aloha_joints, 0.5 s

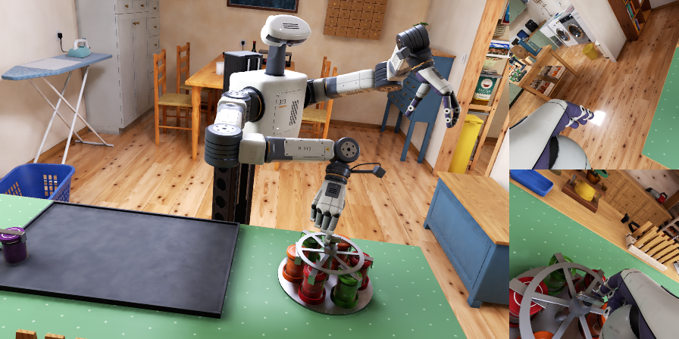R joints 88 55 -89 105 55 -107 115, 555 -352 132, 0 0 -100, 35 -94 0, 37, tips 15 12 125, 16 84 126, 6 44 74, -10 40 66, -21 39 60. L joints 111 6 -71 65 68 -98 55, 630 -20 414, 0 0 -100, -100 0 0, 96, tips 15 12 123, 21 -106 124, 4 -106 125, -13 -107 122, -28 -104 102. Torso joints 616. Base. Camera 920 -1146 684, -57 71 -42, 75 65 9
[1.929, 0.111, -1.244, 1.135, 1.185, -1.705, 0.952, 1.00, 0.015, 0.012, 0.123, 0.021, -0.106, 0.124, 0.004, -0.106, 0.125, -0.013, -0.107, 0.122, -0.028, -0.104, 0.102, 1.538, 0.954, -1.556, 1.827, 0.968, -1.869, 2.004, 0.38, 0.015, 0.012, 0.125, 0.016, 0.084, 0.126, 0.006, 0.044, 0.074, -0.010, 0.040, 0.066, -0.021, 0.039, 0.060, 0.616, 0.000, 0.000, 0.000]

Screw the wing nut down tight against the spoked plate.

[1.928, 0.112, -1.244, 1.133, 1.185, -1.703, 0.950, 1.00, 0.015, 0.012, 0.123, 0.021, -0.106, 0.124, 0.004, -0.106, 0.125, -0.013, -0.107, 0.122, -0.028, -0.104, 0.102, 1.531, 0.974, -1.550, 1.925, 0.933, -1.774, 1.858, 0.35, 0.015, 0.012, 0.125, 0.014, 0.079, 0.125, 0.006, 0.043, 0.073, -0.010, 0.040, 0.065, -0.021, 0.039, 0.059, 0.616, 0.000, 0.000, 0.000]
